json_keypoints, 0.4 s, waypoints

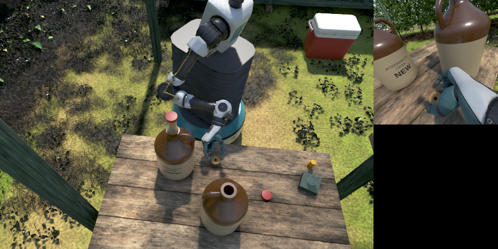R 413 -507 72, 67 -34 -66, -45 -89 0, 37, tips 15 11 124, 15 82 125, 6 44 74, -10 40 66, -22 39 60. Base. Camera 693 -997 1125, -39 42 -82, 75 67 -1
{"arm": {"points": [333.2, -466.5, 151.9, 426.2, -481.6, 72.3, 400.6, -532.3, 72.3], "thumb": [15.2, 11.1, 124.1], "index": [14.9, 82.3, 125.4], "middle": [6.0, 43.6, 74.0], "ring": [-9.7, 40.2, 66.2], "little": [-21.6, 38.9, 59.8]}, "base": [0.0, 0.0, 0.000]}

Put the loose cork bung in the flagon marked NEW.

{"arm": {"points": [314.2, -442.6, 151.4, 404.7, -461.3, 69.9, 377.2, -510.4, 70.1], "thumb": [15.3, 11.1, 124.1], "index": [14.9, 81.8, 124.9], "middle": [6.0, 43.6, 74.1], "ring": [-9.8, 40.2, 66.2], "little": [-21.4, 38.9, 59.9]}}
